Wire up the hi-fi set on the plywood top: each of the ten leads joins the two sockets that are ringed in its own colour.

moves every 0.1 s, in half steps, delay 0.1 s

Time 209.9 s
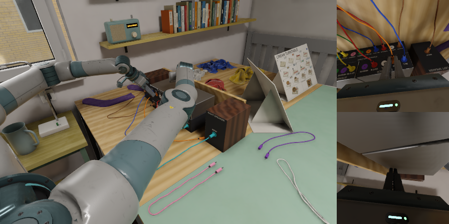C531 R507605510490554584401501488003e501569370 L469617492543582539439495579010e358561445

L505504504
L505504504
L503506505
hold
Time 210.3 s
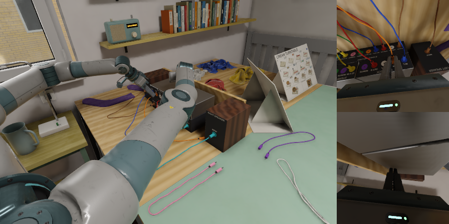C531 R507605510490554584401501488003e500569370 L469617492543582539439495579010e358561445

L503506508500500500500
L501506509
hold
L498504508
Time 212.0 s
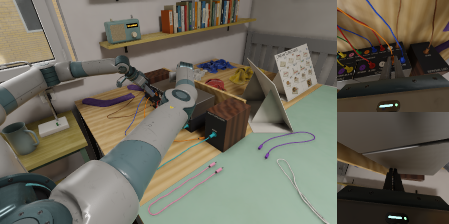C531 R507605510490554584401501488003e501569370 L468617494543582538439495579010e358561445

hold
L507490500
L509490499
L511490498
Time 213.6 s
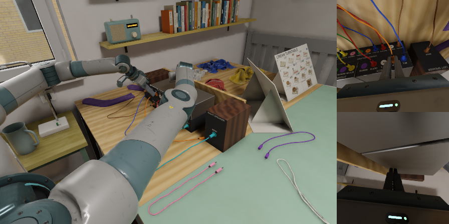C531 R507605510490554584401501488003e501569370 L469616493542582539439495579010e359561445

L508506502
L507508503
L507508503
L505508504
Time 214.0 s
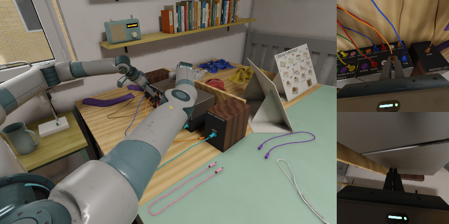C531 R507605510490554584401501488003e500569370 L469617492543582539439495579010e359561445

L505504504
L505500504
hold
hold
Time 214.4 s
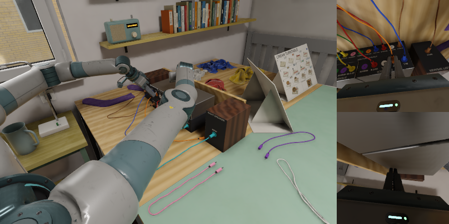C531 R507605510490554584401501488003e500569370 L469617492543582538439495579010e358562445

hold
L503500505
L503502508
L501504509
L499504513
L499502513
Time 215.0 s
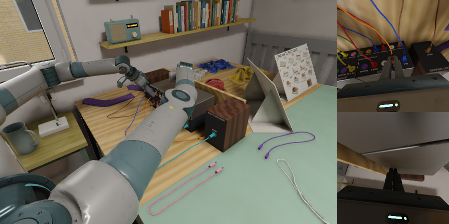C531 R507605510490554584401501488003e500569370 L469617493543582538440495580010e358562445

L499500510
hold
L502500506504498502500
L503498505
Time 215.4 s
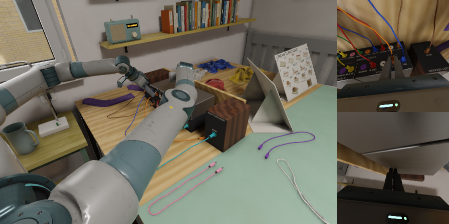C531 R507605510490554584401501488003e500569370 L469617493543582538440495580010e358562445

L505498504501498497500
L506498501497500495500
L506496501496500493500
L507496503499500498500
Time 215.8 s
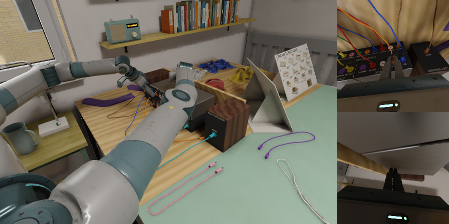C531 R507605510490554584401501488003e500569370 L469617494543582538439495579010e358562445

L507496503505500504500
L507496500508500504500
L507496500504500499500
L509494499498500494500
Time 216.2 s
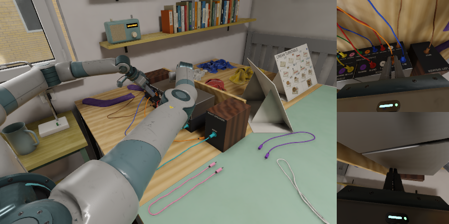C531 R507605510490554584401501488003e500569370 L468617494542582539439494579010e359561445

L509496499496500493500
L509496499498500497500
L509498499504500499500
L508498502507500503500
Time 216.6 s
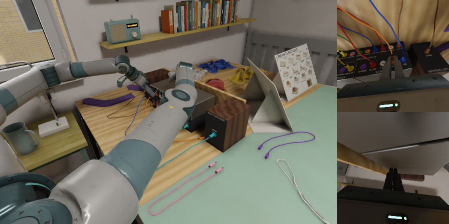C531 R507605510490554584401501488003e500569370 L469617493543582537439496579010e358562445

L509496499504502499500
L509498499498502497500
L509498499496502493500
L508498502
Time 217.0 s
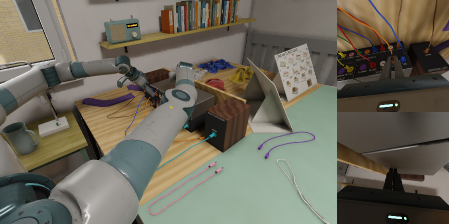C531 R507605510490554584401501488003e501569370 L469617493542582539439494579010e358562445

L508498502503502501500
L508496502507500503500
hold
L508498502501500497500
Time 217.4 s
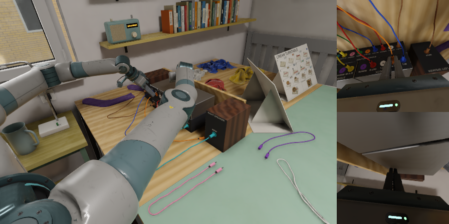C531 R507605510490554584401501488003e501569370 L469617493542582538439495579010e358562445

L507496500496502493500
L509494499
L509494499501502497500
L509496499503500501500
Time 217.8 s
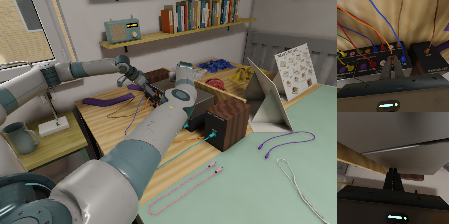C531 R507605510490554584401501488003e501569370 L469617493543582537439496579010e358562445

hold
hold
hold
R501534490 L516496506499502496500
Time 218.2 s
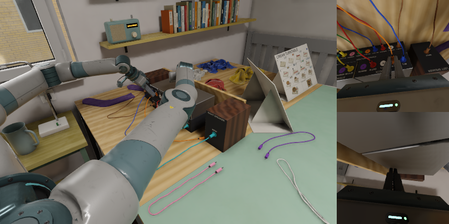C531 R507605510490554584401501488003e501569370 L469617493542582538438495579010e359562445

R501540490 L524496511498502494500
R501542490 L533496517497502492500
L538496520497502492500
R506542491 L536494517
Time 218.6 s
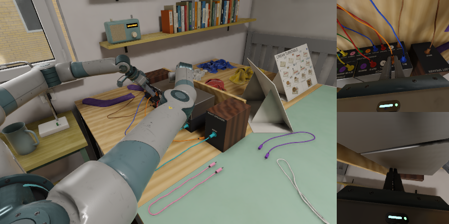C531 R506605510490553584401501488003e500570370 L469617493543583537439497579010e360562445

L527492511
L502498499
L494498492
L492498491
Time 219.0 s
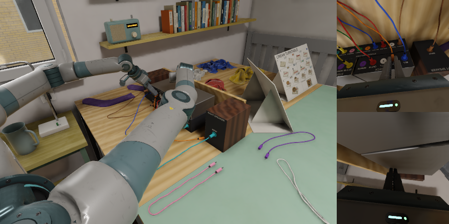C531 R507605510490552585401501488003e500570369 L472617495545582535440499580010e362563445

hold
hold
hold
hold
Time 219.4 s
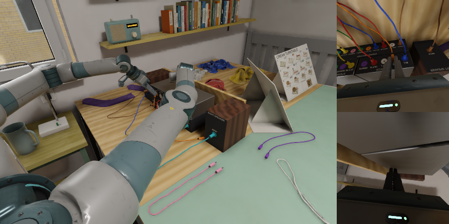C531 R507605510490552585401501488003e501570369 L471616494546581536440499580010e359563445

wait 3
L503502501
hold
hold
L509502506
L517502511
L523502516
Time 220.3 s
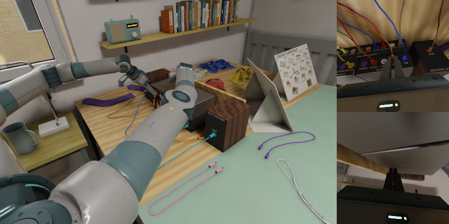C531 R507605511490552585401501488003e500570370 L471616494546581536439499580010e360563445

L523502516
L520500516
hold
hold
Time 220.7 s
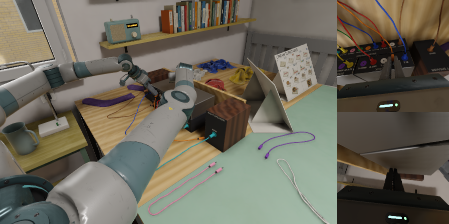C531 R506605510490552585401501488003e500570370 L473617495545582534440500580010e363563445

hold
hold
L512500507
L511502505
hold
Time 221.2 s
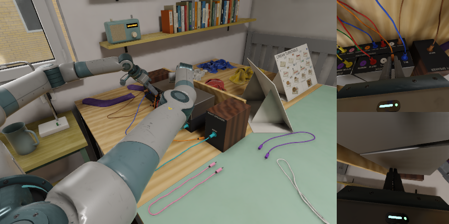C531 R506605510490552585401501488003e500570370 L473616496545583534440499580010e364563445

hold
hold
L503502498
L494502492
L486502486501500497500
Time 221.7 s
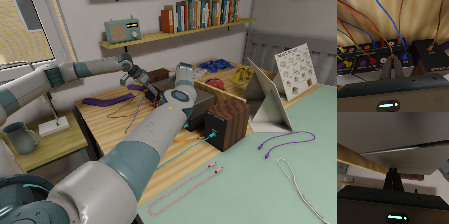C531 R507605510490552585401501488003e500570370 L473616496545582535439499580010e363563445

L477502480e467496501
L476500482
L481500486
L490500492
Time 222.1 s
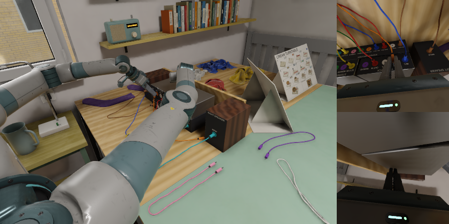C531 R507605510490552585401501488003e501570369 L470617493546581536439500580010e358563445

hold
L501500497
hold
hold
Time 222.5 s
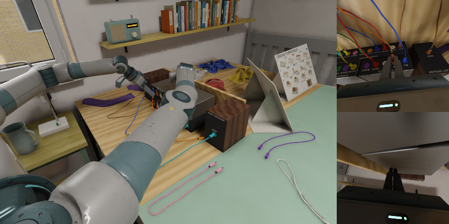C531 R507605510490552585401501488003e501570369 L468617492546581535439500580010e356563445

L501502502
L501502502
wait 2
L494516494496500505500
L484532487492500510500
L472554476486502519500
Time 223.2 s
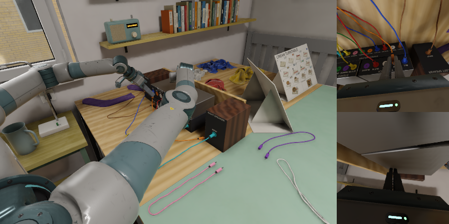C531 R507605510490552585401501488004e501570369 L468617492546582535439500580010e355563445

L464568471482502524500
L462576468480504528500
L463576470481502525500
L473566477484502520500
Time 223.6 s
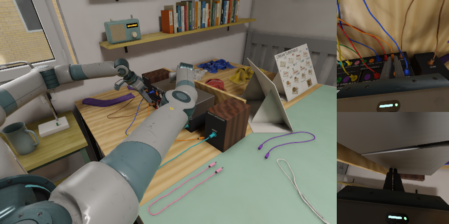C531 R507605510490552585401501488004e501570369 L462627487536589527440500580010e357565445

L485552488490502514500
L499542498e518512498
L508538504e518514498
L513534508e518514498
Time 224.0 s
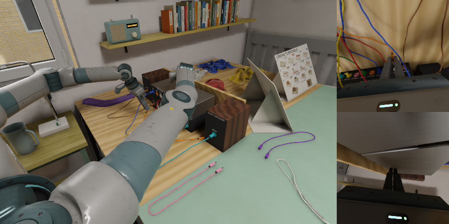C531 R507605510490552585401501488004e501570369 L459636484528594520441500581010e360568445

L514532510e518514498
L514526510
L514522510
L514520510
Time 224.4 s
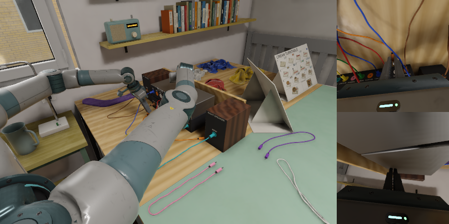C531 R507605510490552585401501488004e501570369 L461641486528594520442500581010e363569444

L512518511
L512518511
L511518509502500499511
L509514506
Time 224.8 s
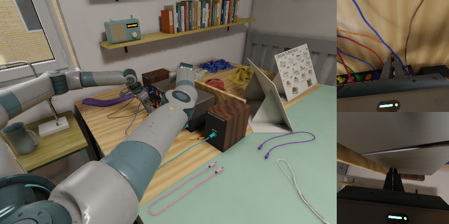C531 R507605510490552585401501488004e501570369 L462644487527594520441500581010e365571444

hold
L504502502
hold
hold
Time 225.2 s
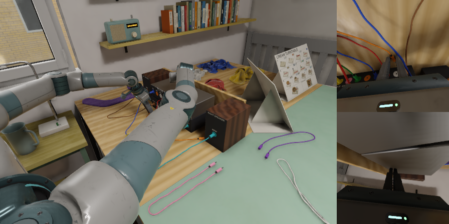C531 R507605510490552585401501488004e501570369 L464646488528594520442500581021e366572444

L500498500
L494488494502500496500
L484472487504500492500
L472456480508498487500
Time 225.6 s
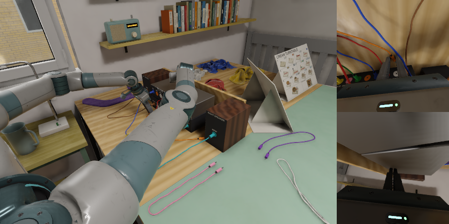C531 R507605510490552585401501488004e501570369 L463645488528594521442500581021e366572444

L463442474512500485500
L459438472512500482500
L458436470512500482500
L461436471511500483500e412478491
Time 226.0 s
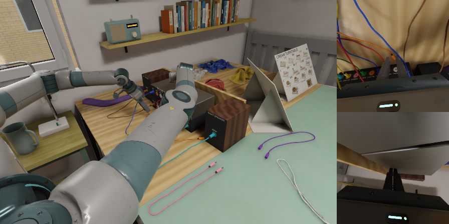C531 R507605510490552585401501488004e501570369 L458637484536590527441499581021e352569444

L464438471511500483500
L472452476508500487500
L480466484506500491500
L489482491
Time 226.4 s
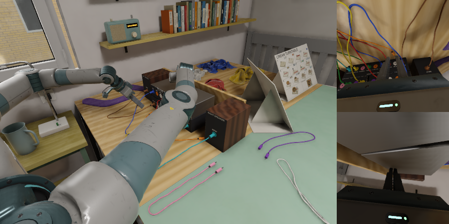C531 R507605510490552585401501488003e501570369 L451626479544583533441500581021e338566443

L495490496
hold
L500500500500500500500
hold
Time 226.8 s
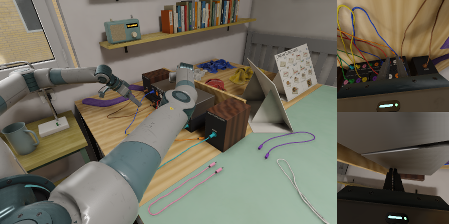C531 R507605510490552585401501488004e501570369 L449623477546582534441500581021e335566442

hold
hold
L508506502500490500500
L514508500500480500500
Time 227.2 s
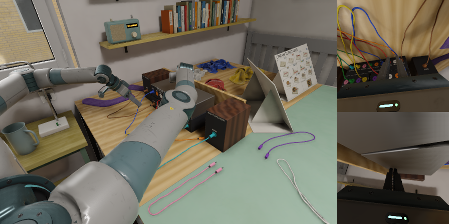C531 R507605510490552585401501488004e501570369 L449623478546582534441500581021e335566442

L522512497500468500500
L525514498500462500500
L524516501500458500500
L525518505500460500500
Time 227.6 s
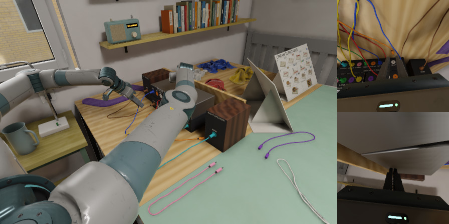C531 R507605510490552585401501488004e501570369 L452625477539582542427500569021e340567443

L527528515500472500500
L530536523500484500500e545516503
L525538527
L519528521
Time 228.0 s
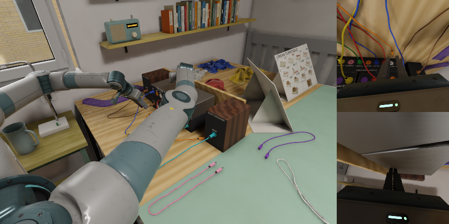C531 R507605510490552585401501488004e501570370 L457630480532582547417500556021e350570444

L512518514
hold
hold
hold
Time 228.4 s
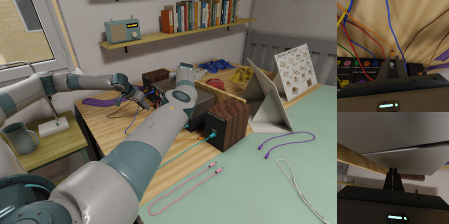C531 R507605510490552585401501488004e501570369 L459633482532582547417500556021e353571444

L501502502
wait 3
L506516506500502500500
L509530511
L514548517
L516554521500502500500
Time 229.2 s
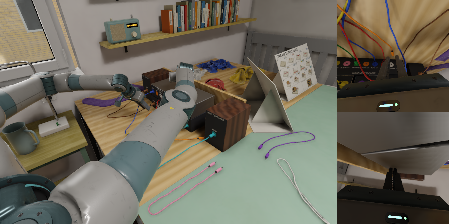C531 R507605510490552585401501488004e501570369 L459634482532582547417500556021e353572444

L516554523
L516544521
L511532517
L509518511
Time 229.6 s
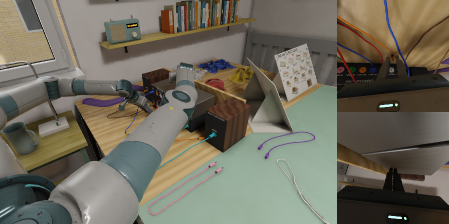C531 R507605510490552585401501488004e501570369 L461643486533582547418500557021e356577443

hold
hold
L501502502
L501502502500500500479
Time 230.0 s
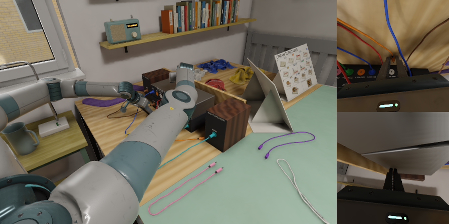C531 R507605510490552585401501488004e501570369 L462645487533582547418500557021e357578443

hold
hold
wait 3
L494486492e494488502
L489468483500502500500e483474504
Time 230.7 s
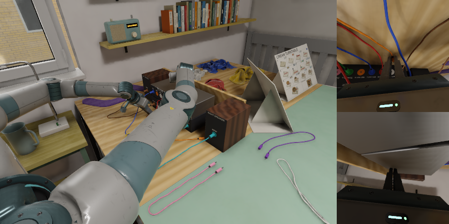C531 R507605510490552585401501488004e501570369 L462645487533582547418500557010e357578443

L488440486500510500500
L492420496500518500500
L503404512498530501500
L512398525498540501500
